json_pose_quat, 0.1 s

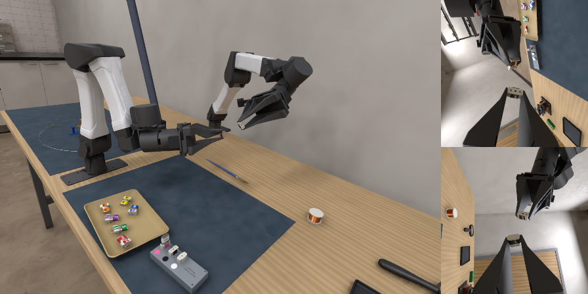R 434 -118 206, 80 57 19, -28 8 96, 18. L 469 -64 236, 6 -92 -39, 44 37 -82, 21. Camera 813 -586 439, -57 71 -41, 76 65 8
{"right": {"position": [0.434, -0.118, 0.206], "rotation": [0.426, 0.224, 0.598, 0.641], "gripper": 0.018}, "left": {"position": [0.469, -0.064, 0.236], "rotation": [0.148, 0.174, 0.815, -0.532], "gripper": 0.021}}

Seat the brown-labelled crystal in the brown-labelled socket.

{"right": {"position": [0.416, -0.086, 0.229], "rotation": [0.391, 0.256, 0.563, 0.681], "gripper": 0.008}, "left": {"position": [0.462, -0.056, 0.263], "rotation": [0.111, 0.140, 0.799, -0.573], "gripper": 0.011}}
